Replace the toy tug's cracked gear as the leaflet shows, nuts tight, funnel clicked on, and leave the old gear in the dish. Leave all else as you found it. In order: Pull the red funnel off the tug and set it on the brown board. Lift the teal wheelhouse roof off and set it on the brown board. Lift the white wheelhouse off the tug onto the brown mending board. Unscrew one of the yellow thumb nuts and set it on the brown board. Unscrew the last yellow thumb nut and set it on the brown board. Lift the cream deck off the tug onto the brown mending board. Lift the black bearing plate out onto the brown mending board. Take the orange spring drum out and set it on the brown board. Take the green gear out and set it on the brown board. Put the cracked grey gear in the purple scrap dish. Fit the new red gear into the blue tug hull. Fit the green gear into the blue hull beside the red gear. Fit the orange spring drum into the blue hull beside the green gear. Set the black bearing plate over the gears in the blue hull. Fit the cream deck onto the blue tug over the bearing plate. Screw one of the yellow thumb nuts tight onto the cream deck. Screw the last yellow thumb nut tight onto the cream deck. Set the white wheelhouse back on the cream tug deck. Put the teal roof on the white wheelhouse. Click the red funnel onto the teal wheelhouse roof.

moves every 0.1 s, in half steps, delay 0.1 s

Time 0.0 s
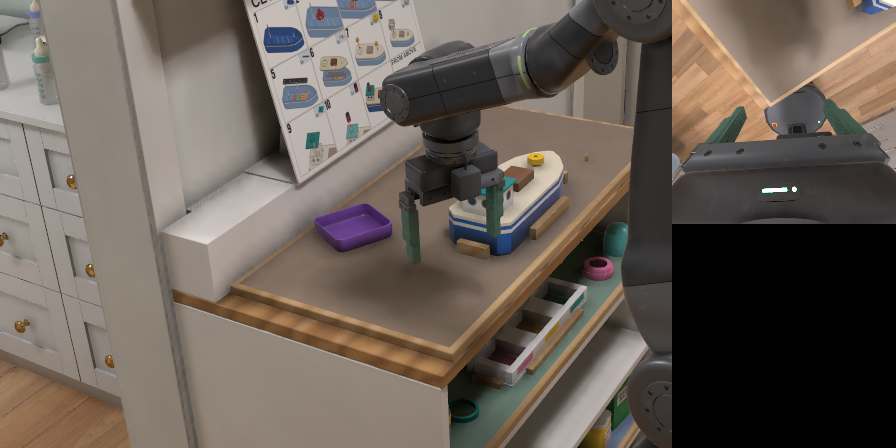C528 R525679572500600500590500544110e569574505

hold
B501497503
B503489512
R502500500 B505479524
B508468536
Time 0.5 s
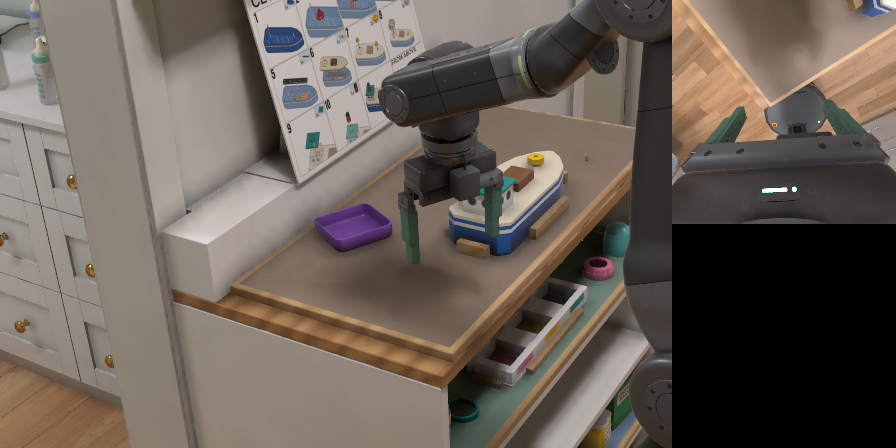C528 R525679572500600500588500547110e572574508

B511459546
B514451555
B516444563
B518439569
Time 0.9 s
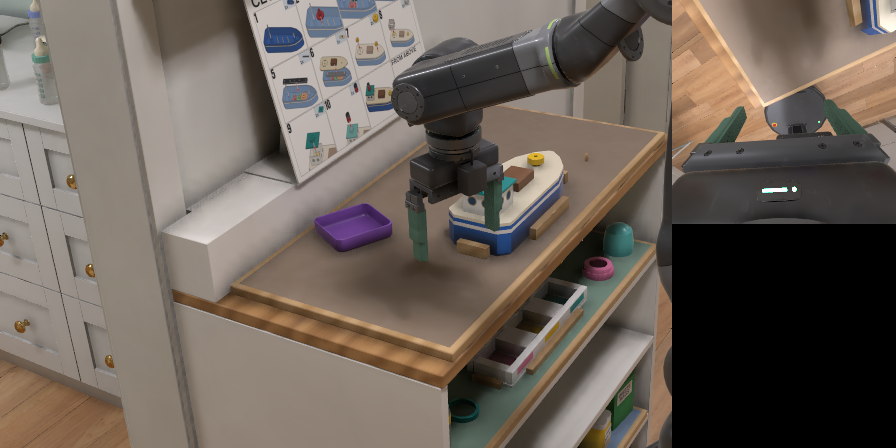C528 R526679576500600500580500560110e583574519

B519436573
B519435574
B519436574
B519438571
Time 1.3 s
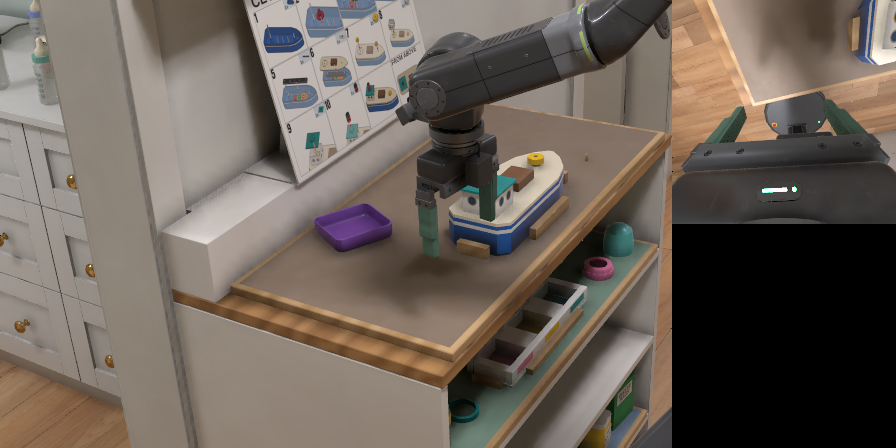C528 R528679580500600500565500576110e595574537

B517442567
B515447560
B513454552
B510463542
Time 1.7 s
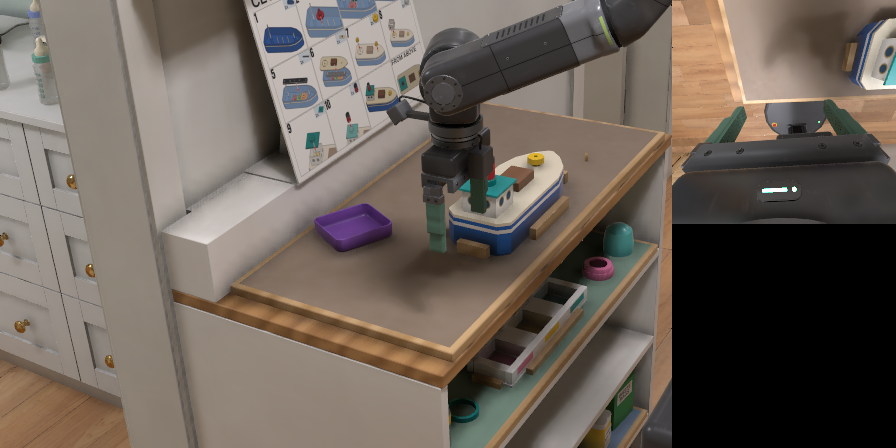C528 R527679584500600500550500586110e601574554

B507473531
B504484519
B502493507
hold
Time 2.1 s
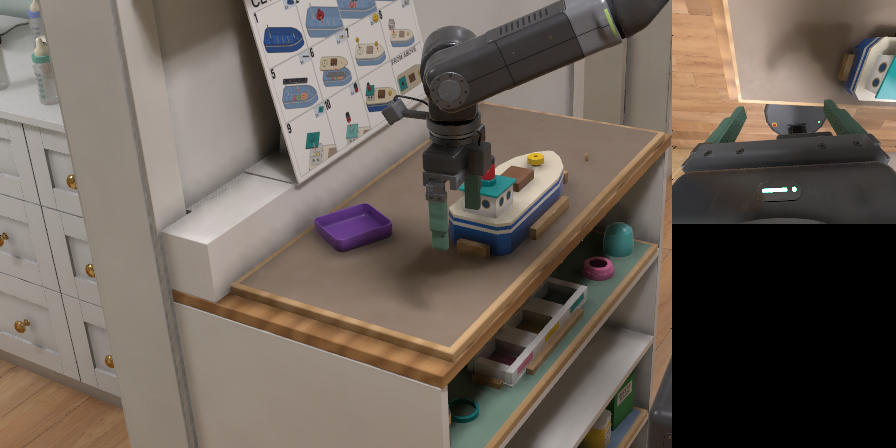C528 R527679585500600500545500590110e603574560

hold
hold
hold
R503486503
R503468505500500500495
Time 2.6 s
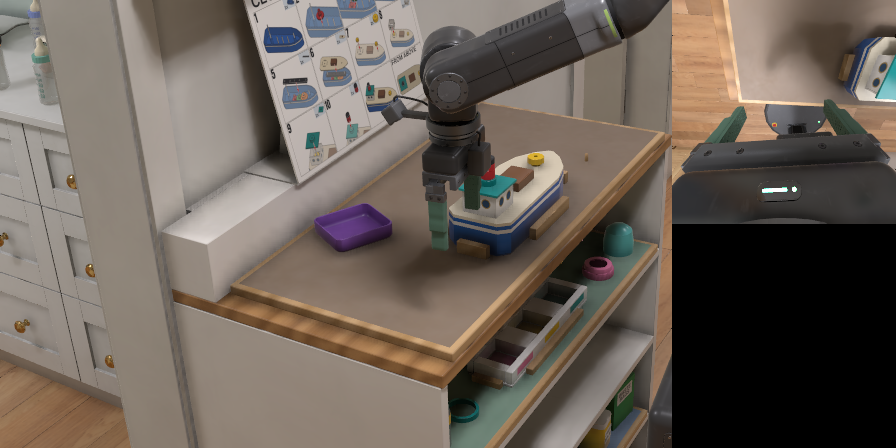C528 R527679585500600500545500589110e604574560

R507440514
R510420525500502500484
R517410541500504500500
R521412555500504500482
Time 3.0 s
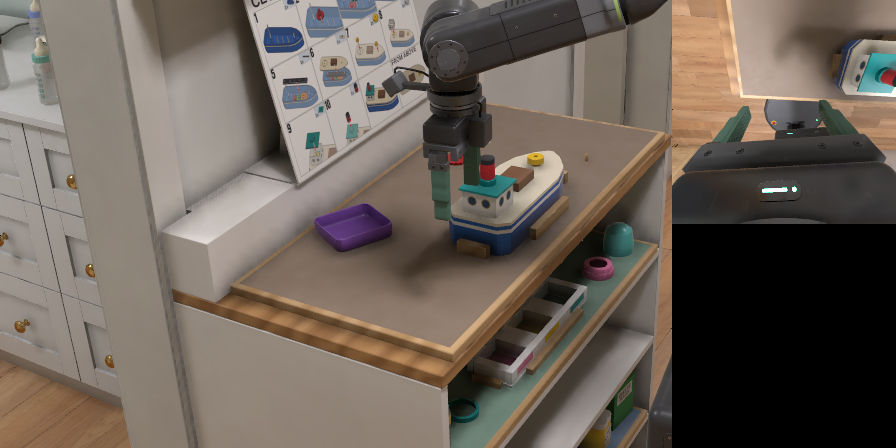C528 R529665589500600500546500589094e611573559

R527424570500506500500
R530438581501508498479
R534454590501508498500
R534468595500508500483
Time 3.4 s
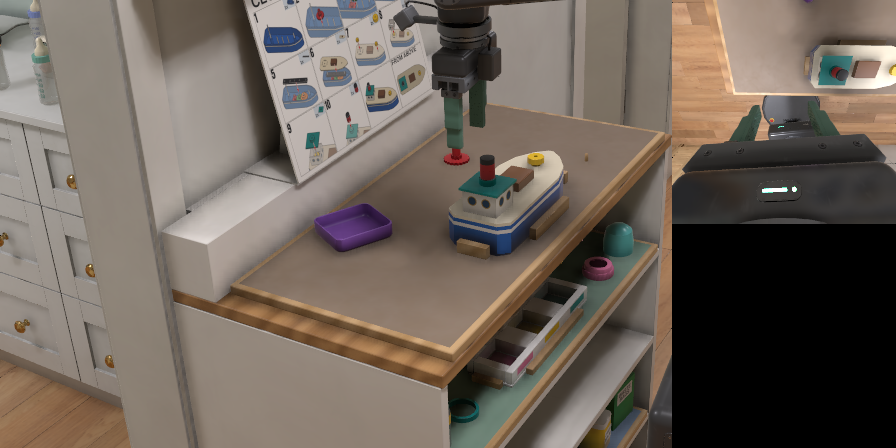C528 R534650605500600500550500587055e613573560

R536486597500508500500
R534502590501508498497
R525512563501506498500
R514512539
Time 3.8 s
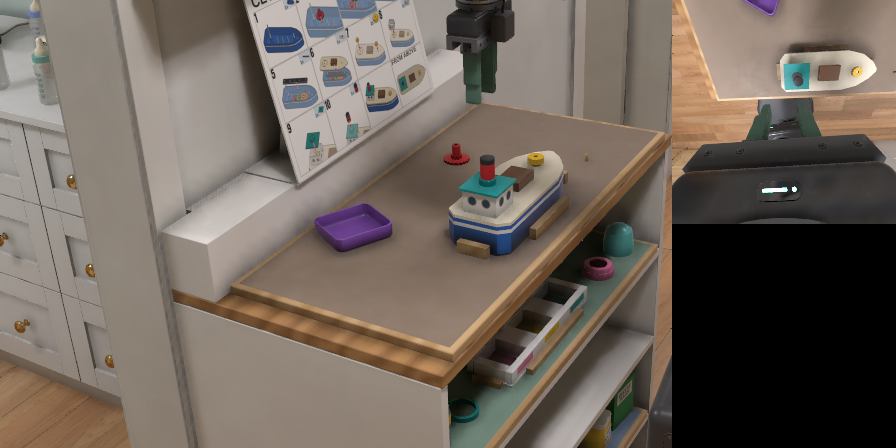C528 R541648624500600499555501584035e609574565

R507508516
hold
hold
R501500498
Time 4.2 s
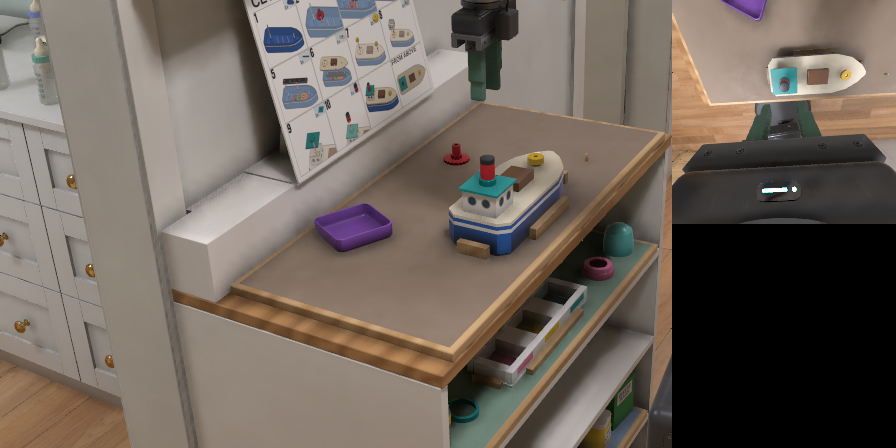C528 R542649628500600500555500584035e608574565

hold
hold
R500512500500530500500
R502526501500562500500
R502534501500588500500
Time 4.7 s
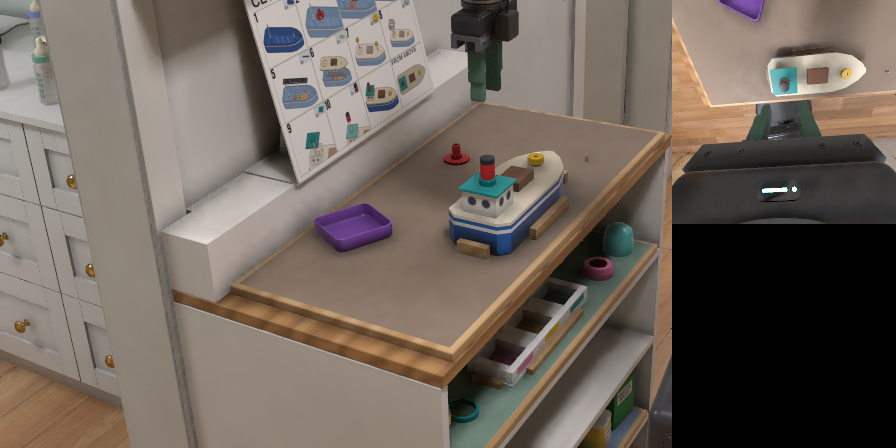C528 R542651628500600500567500574035e608574566

R500536500500604500500
R500538500500612500500
R501540498500614500500
R503544500500614500500
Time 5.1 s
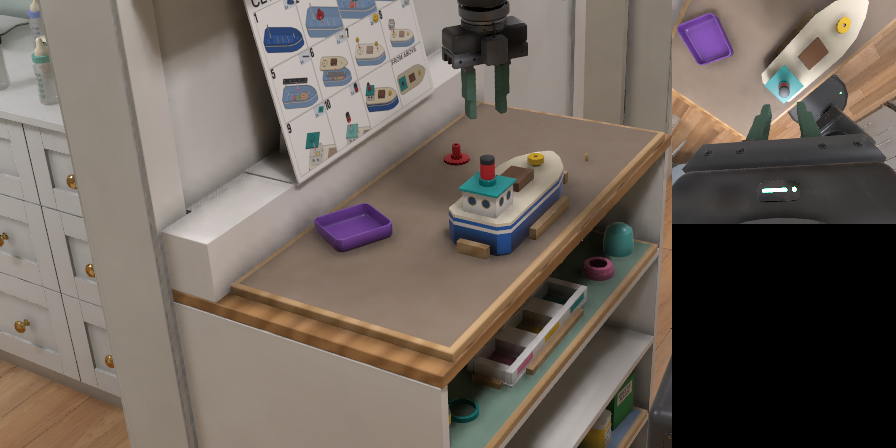C528 R542659628500600499600500508035e606574567

R501548498502606501500
R500544500502574501500
R500536500500538500500
R501520498500514500500
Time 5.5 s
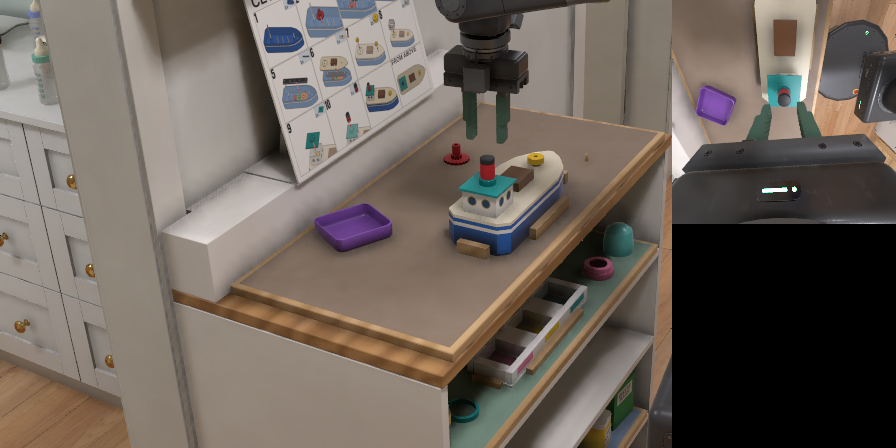C528 R542669628500600500584500446035e603575569

R501506498
hold
hold
hold
hold
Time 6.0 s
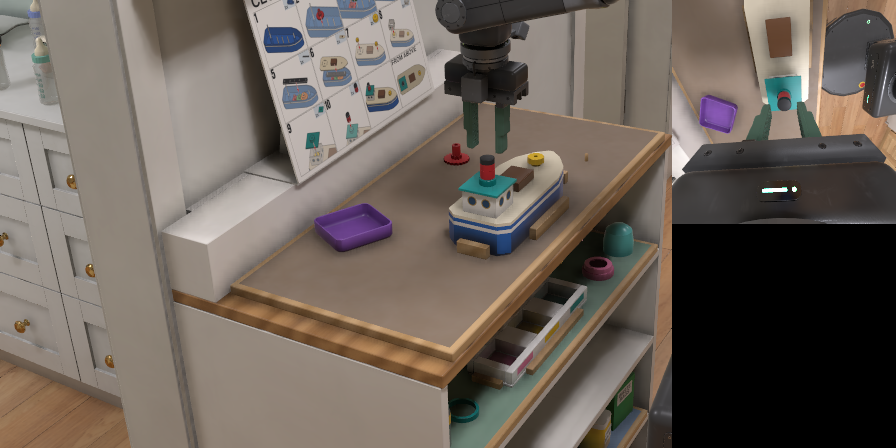C528 R543670628500600500582500443035e603575569

R501498498
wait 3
R501508498
R501518498
R501530498
R501534498
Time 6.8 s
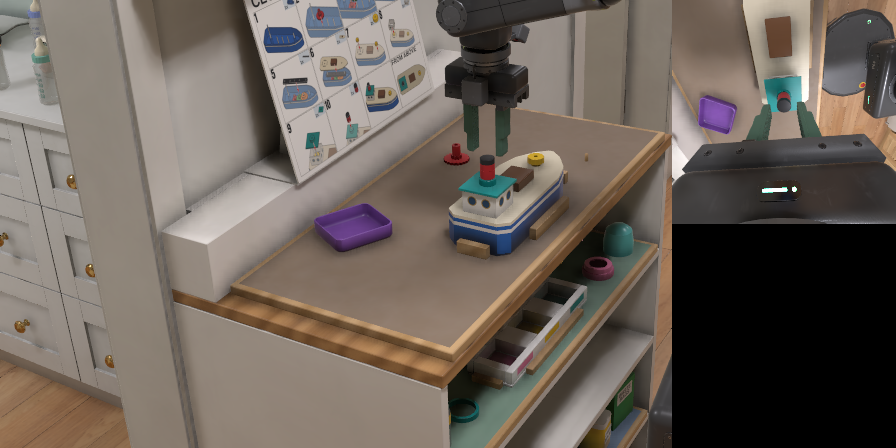C528 R543673628500600500582500443035e602575570

R501528498
R501520498
hold
hold
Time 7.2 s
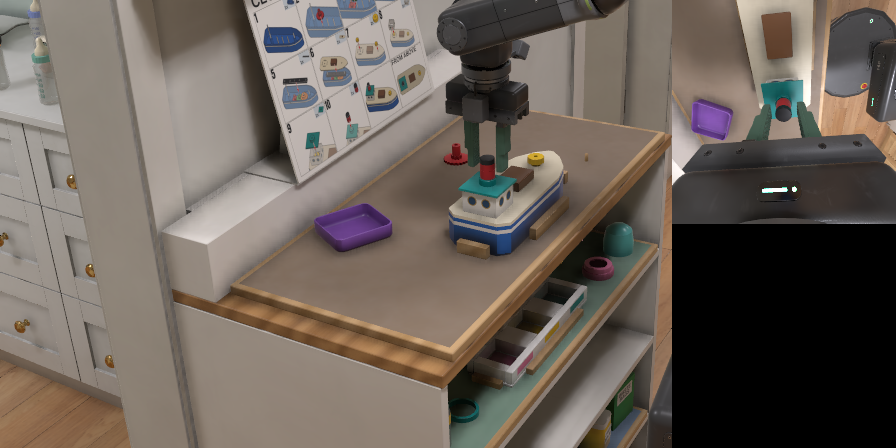C528 R543679628500600500582500443035e600576571

hold
R501500498500500500464
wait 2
R500498500
hold
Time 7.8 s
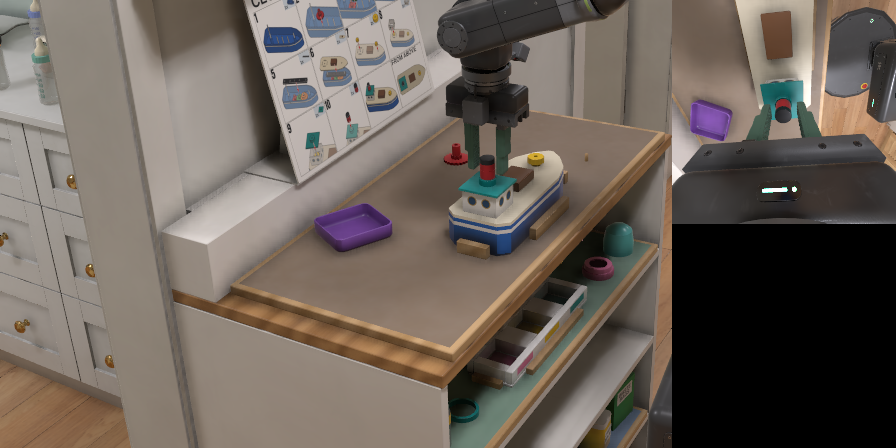C528 R543679628500600500582500443021e600576571

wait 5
R501494498
R501490498
R501486498
R501484498
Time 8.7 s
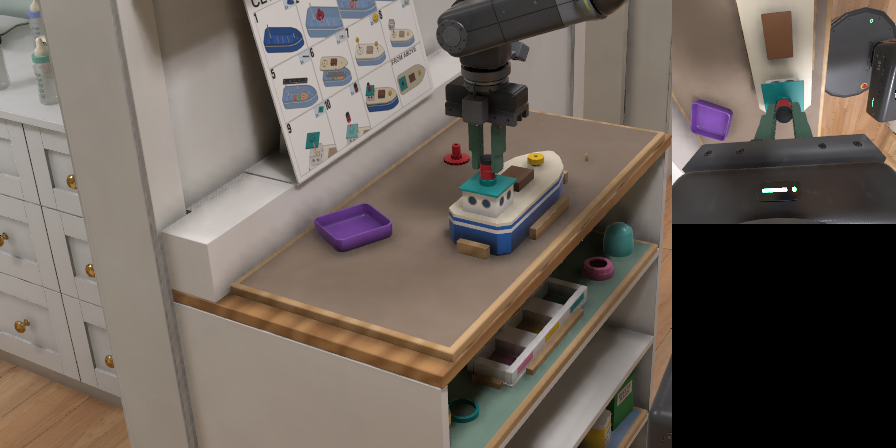C528 R543678628500600500582500443021e601576571

R501488498
hold
hold
hold
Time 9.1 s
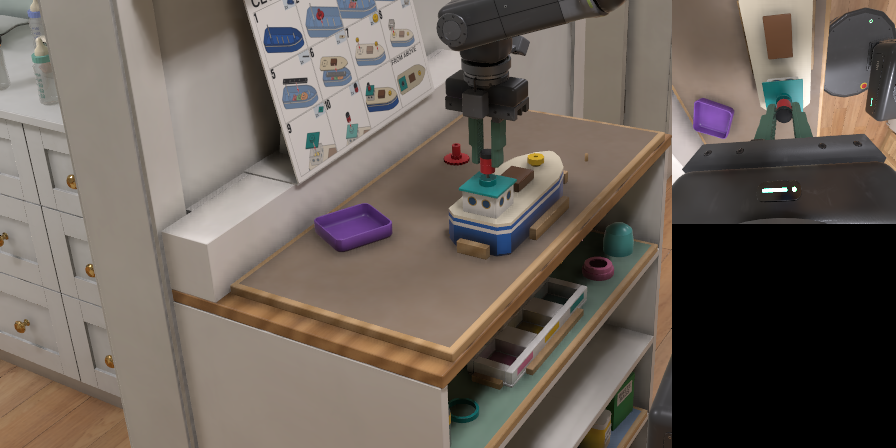C528 R543677628500600500582500443021e601576570

hold
R501488498
R499480502
R484486515
R467502532
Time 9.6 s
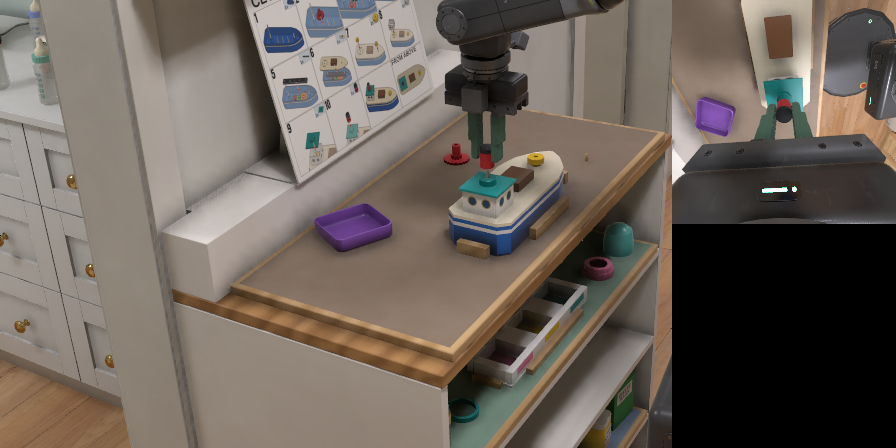C528 R541674629500600500582500443021e601576571

R446518551
R432532560
R431550562
R439566556
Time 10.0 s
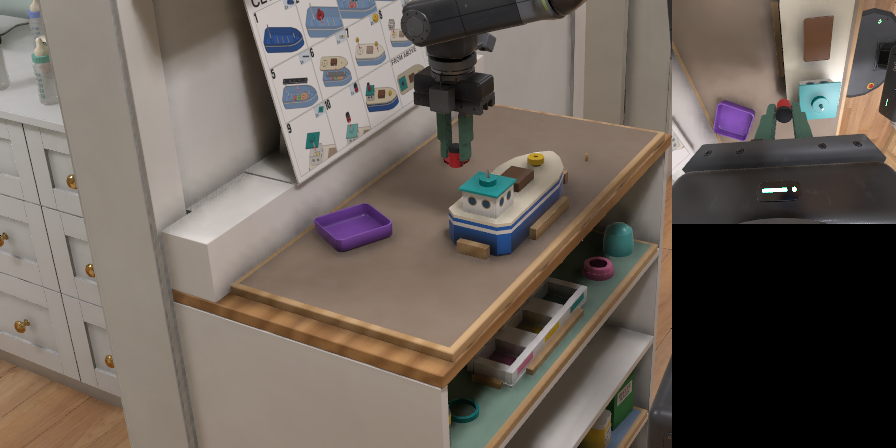C528 R528681641501600499582499443021e586582582

R456584542
R472594526
R487586512
R496568505
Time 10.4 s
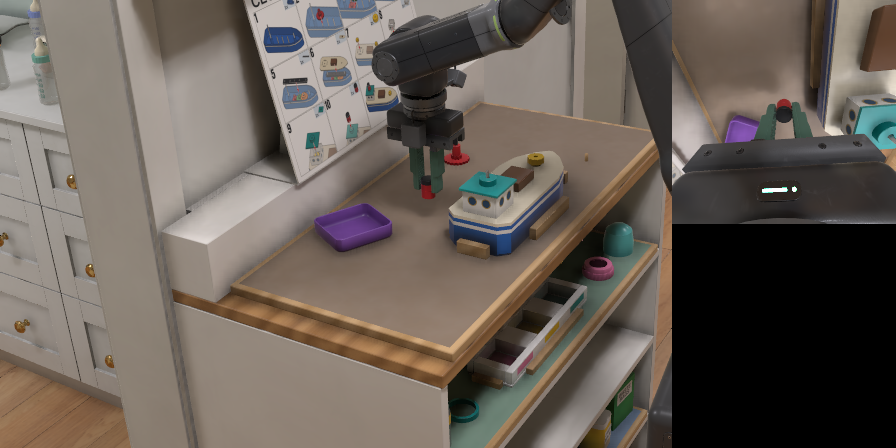C528 R521699648500600499582499443021e573590591

R500542500
R501522498
hold
hold
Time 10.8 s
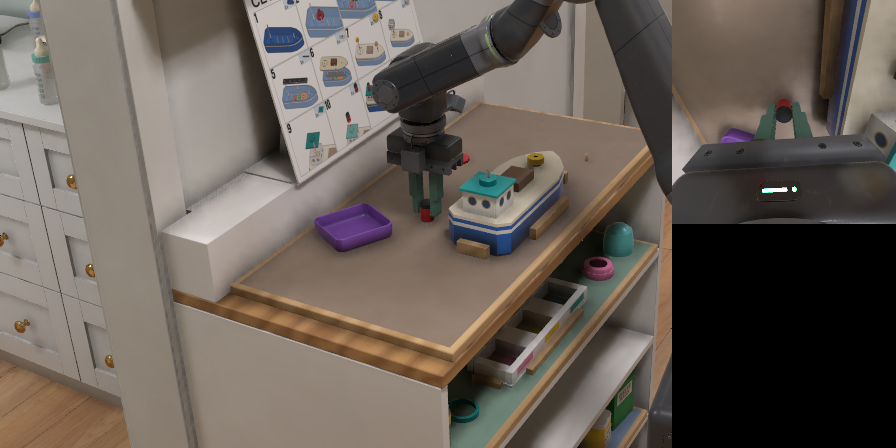C528 R521706648500600500582500443021e571592593

hold
R501500498500500500515
hold
hold
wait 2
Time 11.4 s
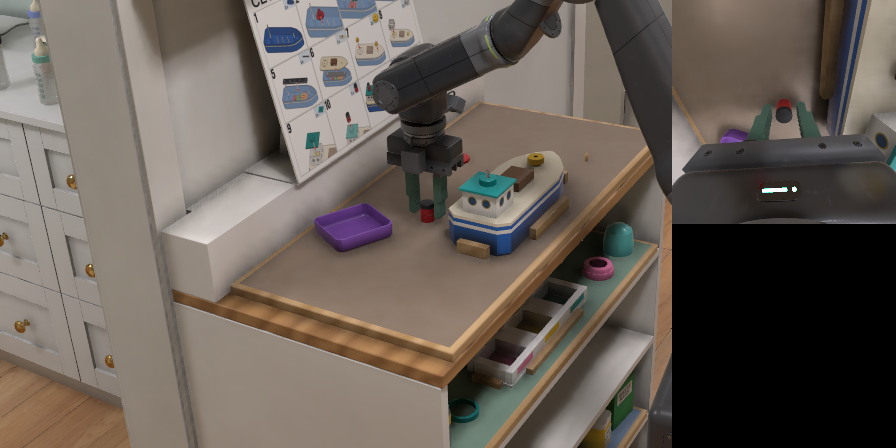C528 R521706648500600500582500443036e571592593

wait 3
R501486498
R501470498500500500504
R501446498
R504428495
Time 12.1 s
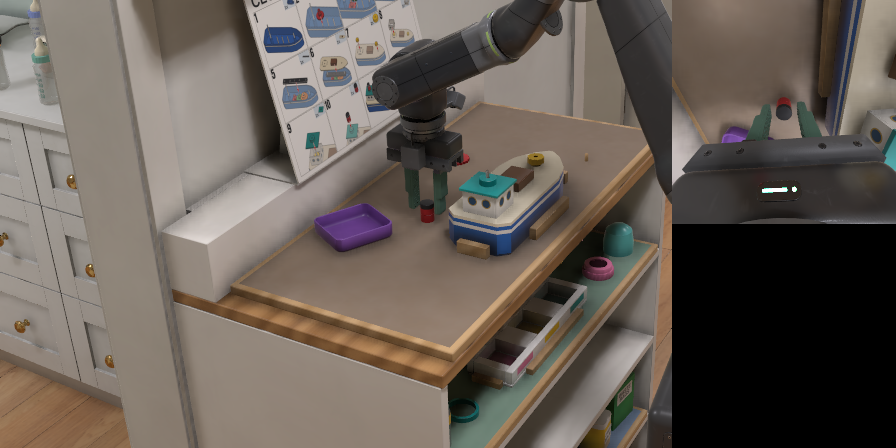C528 R521703648500600500582500443036e572591592

R512412489
R523410480
R537420466
R552438452
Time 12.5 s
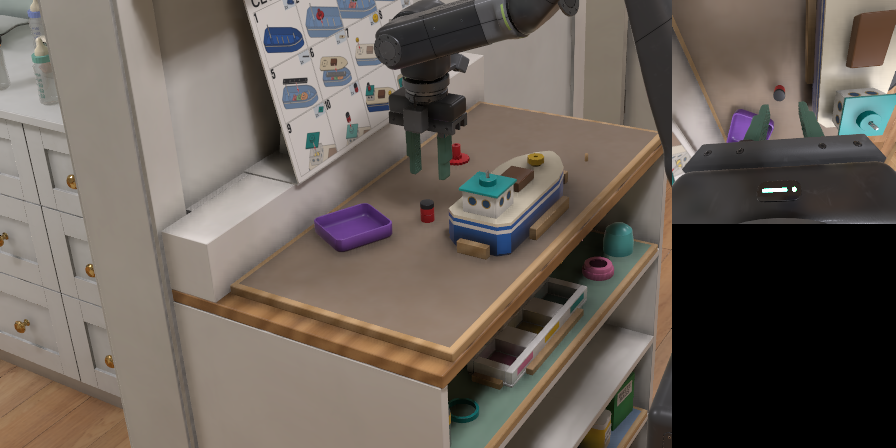C528 R524684645500600500582500443040e583583584

R565460440
R569478435
R561490441
R548500454
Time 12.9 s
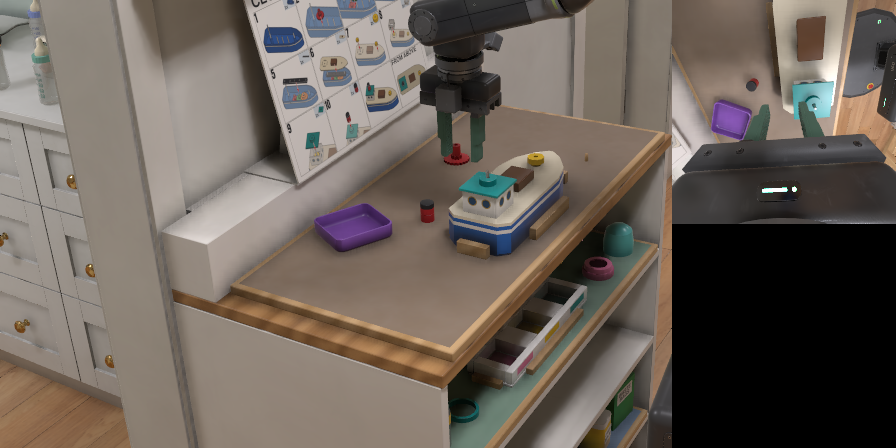C528 R537676633500600500582500443040e598577573

R529508472
R513514488
hold
hold
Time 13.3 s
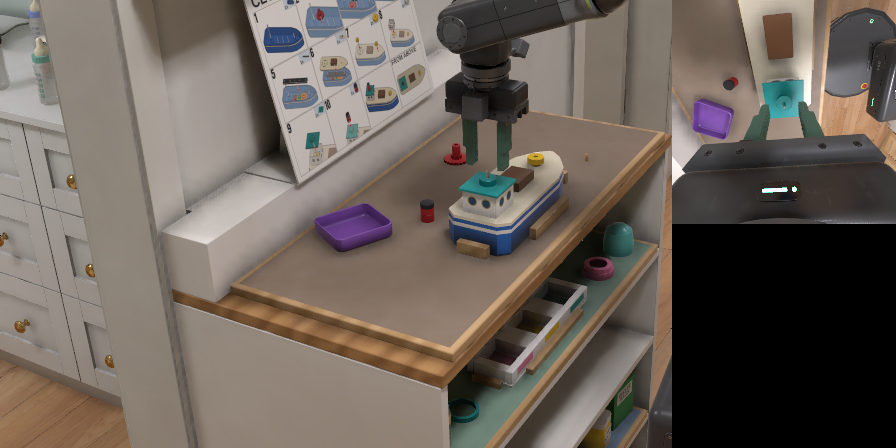C528 R543678628500600500582500443040e601576571

hold
hold
R500512500
R500524500
R501528498
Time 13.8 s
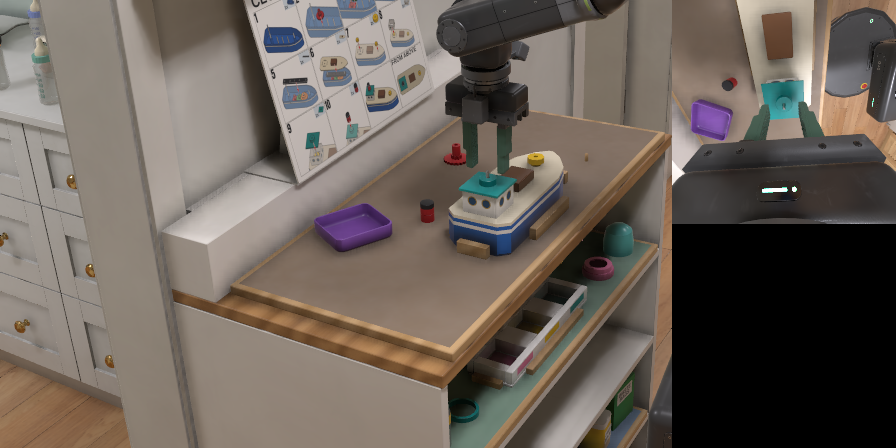C528 R543680628500600500582500443040e599576571

R501524498
R501514498
hold
hold
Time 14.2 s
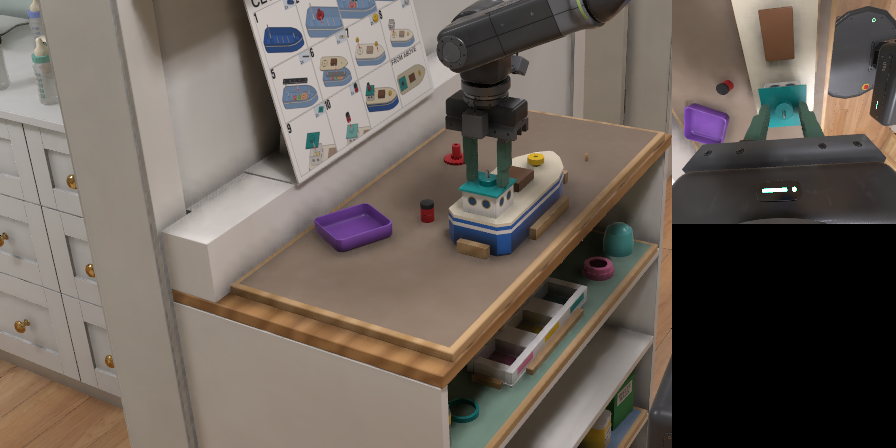C528 R543684628500600500582500443040e598577572

R501498498500500500460
hold
hold
hold
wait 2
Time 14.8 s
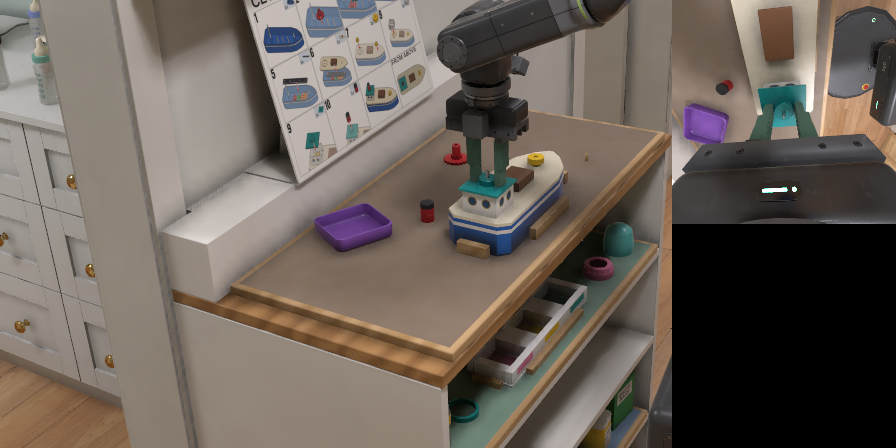C528 R543684628500600500582500443025e598576572

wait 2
R500494500
R500488500
R501478498
R501470498
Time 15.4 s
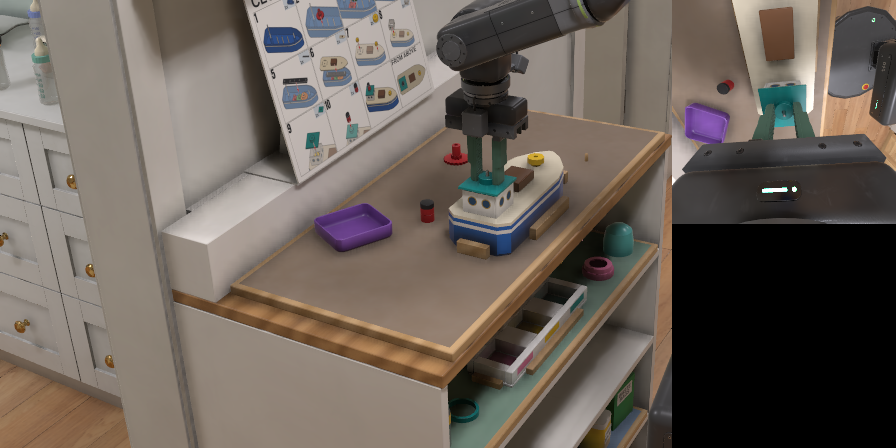C528 R543683628500600500582500443025e599576572

R501462498
R499458502
R487464515
R471482531
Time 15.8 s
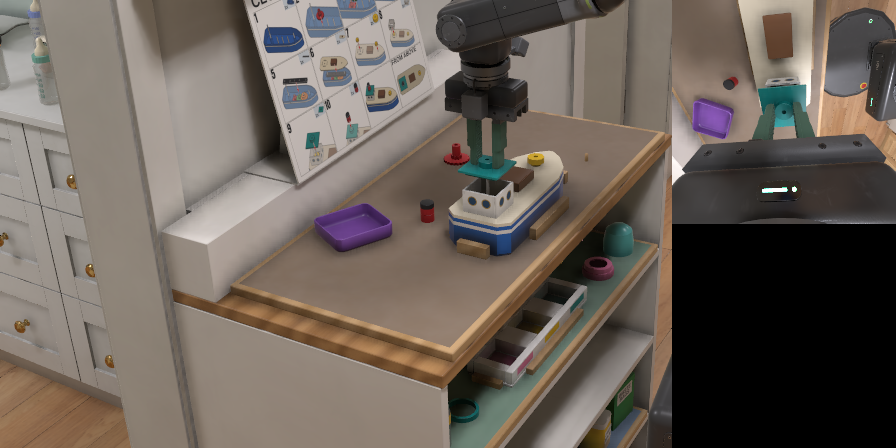C528 R542676628500600500582500443025e601576570

R450508552
R434528567
R429542573
R429546573
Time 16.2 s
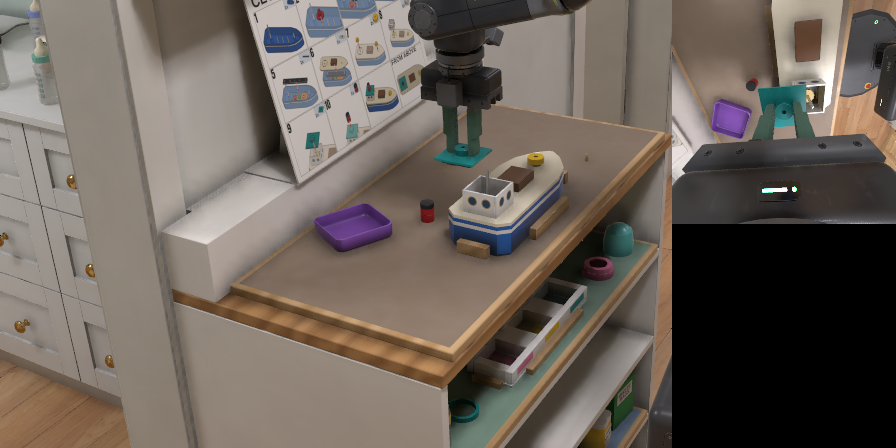C528 R530677640501600499582499443025e586582582

R430552572
R433558569
R438568563
R447574555
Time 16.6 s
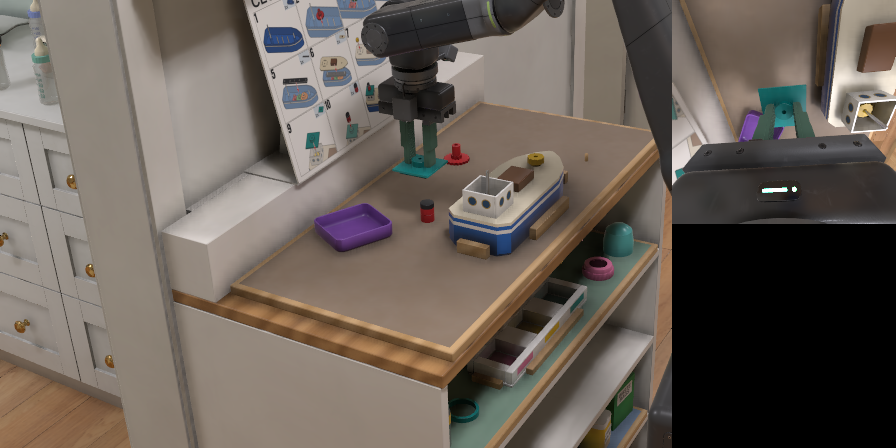C528 R516689656501600499582499443025e570593595

R466574537
R484564518
R496542505
R500522500
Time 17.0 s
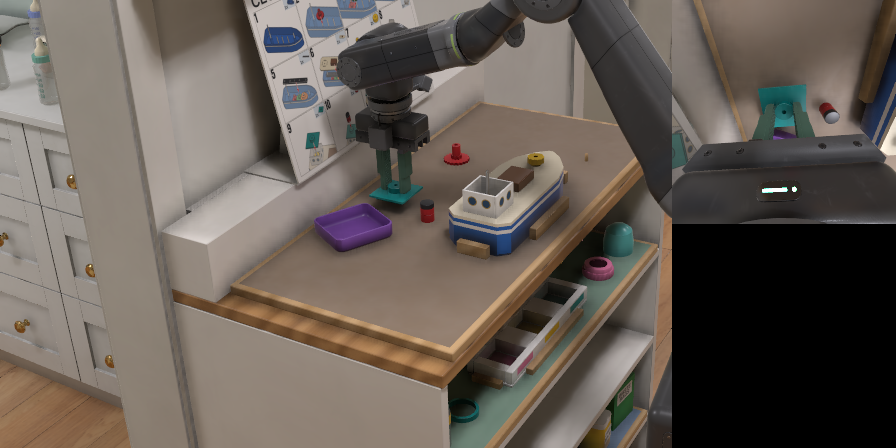C528 R509704663501600499582499443025e563601602

R500508497
hold
hold
hold
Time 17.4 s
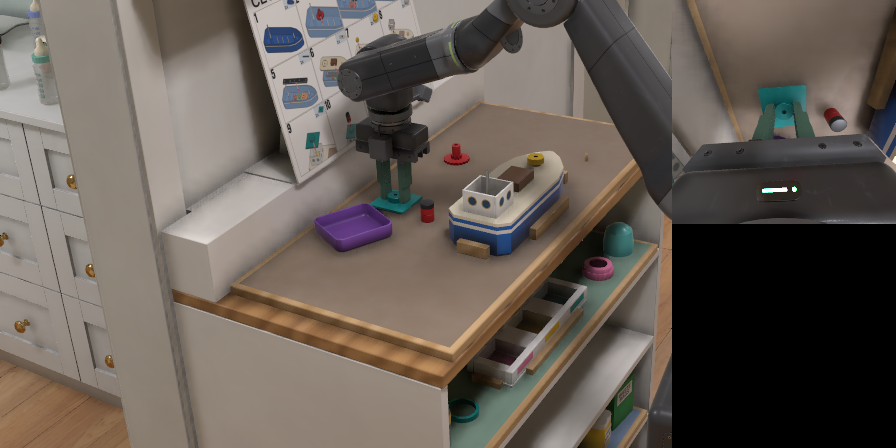C528 R509706662500600500582500443025e562602602

R501500498500500500515
hold
hold
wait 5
R501482498
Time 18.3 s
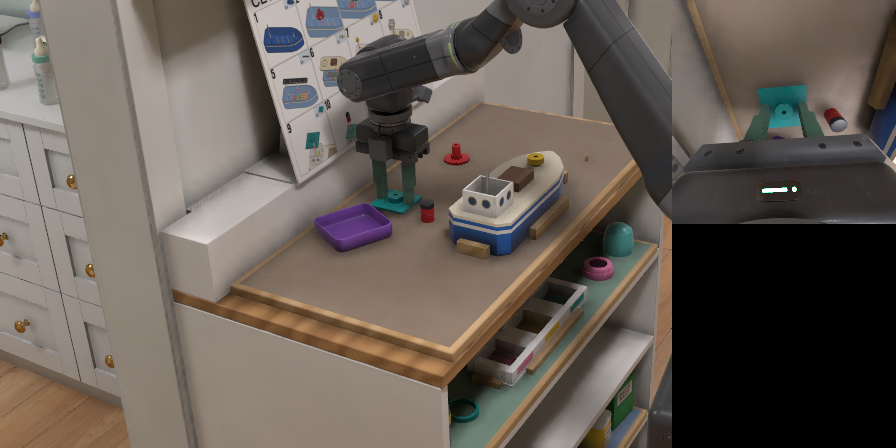C528 R509706662500600500582499443040e562602602

R503462497502500501530
R507432492
R514412483
R531408466
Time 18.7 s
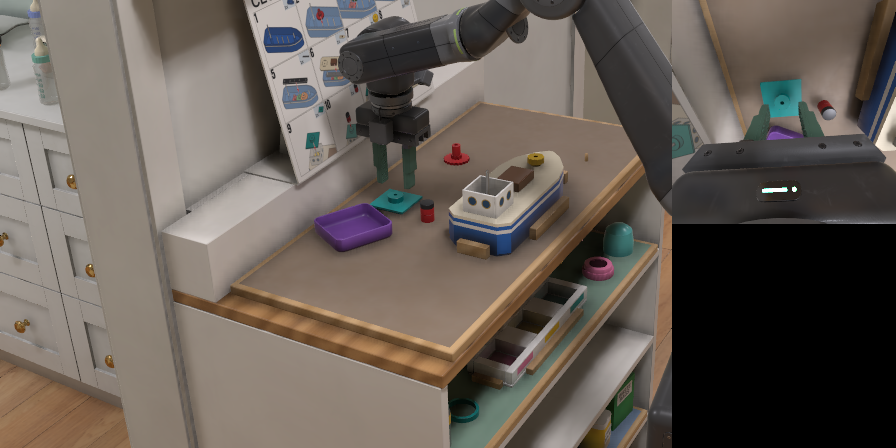C528 R510694661500600500582500443052e567596598

R549418450
R565434434
R572454425
R578470419
